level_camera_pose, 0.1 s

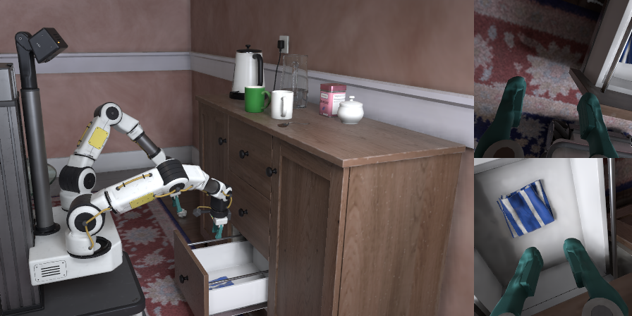R -71 761 1601, -10 97 24, -38 -26 89, 22. L -252 735 1800, 18 98 8, 39 0 -92, 52. Camera 1109, 0 28 96, 100 -1 0
R482690650490597524462474589022 L437684700518598508539500408052

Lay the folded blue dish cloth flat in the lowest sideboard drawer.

R478689648
